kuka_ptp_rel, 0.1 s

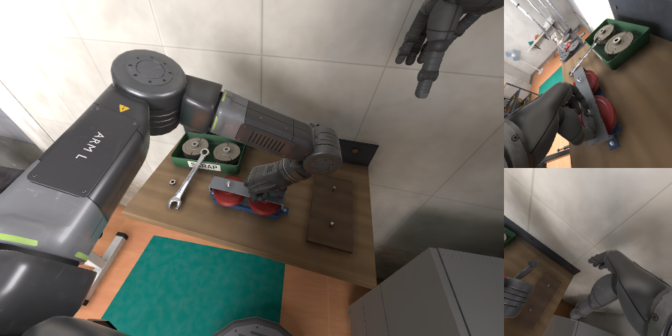R joints 116 36 -74 99 -99 100 -120, 473 -160 1264, 0 0 -100, 100 0 0, 96, tips 15 -12 123, 21 106 124, 4 106 125, -13 107 122, -28 104 102. L joints 100 7 -113 92 94 -104 171, 420 56 940, -1 1 -100, -1 -100 -1, 11, tips 17 -28 107, 17 -66 108, 6 -44 74, -10 -40 66, -21 -39 60. Torso joints 322. Base. Head 14 46. Camera 81 -3 1415, 66 18 -73, 24 -97 -2

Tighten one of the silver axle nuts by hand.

L: GRIP(7.1)
L: SET_index({index_x 0.6, index_y 2.6, index_z 0.2})
